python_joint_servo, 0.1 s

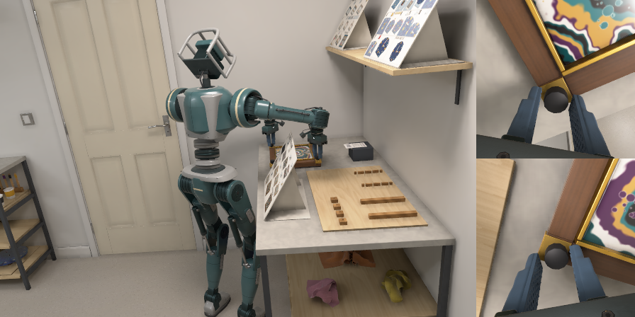R joints 63 60 -80 91 -104 77 -124, 465 -348 65, 0 0 -100, 41 91 0, 31. L joints 73 -1 -86 39 -104 79 125, 581 24 62, 0 0 -100, -99 11 0, 31. Torso joints 464. Base. Camera -1311 -1219 770, 74 59 -33, 59 -80 -11
right.servo_j([1.108, 1.040, -1.400, 1.592, -1.810, 1.341, -2.162])
right.gripper.move(0.031)
left.servo_j([1.274, -0.025, -1.507, 0.676, -1.816, 1.385, 2.176])
left.gripper.move(0.031)
torso.move(0.464)
base.move(0.000, 0.000, 0.000)

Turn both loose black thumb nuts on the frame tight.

right.servo_j([1.123, 1.039, -1.422, 1.595, -1.811, 1.337, -2.660])
left.servo_j([1.268, -0.029, -1.488, 0.672, -1.834, 1.392, 2.680])
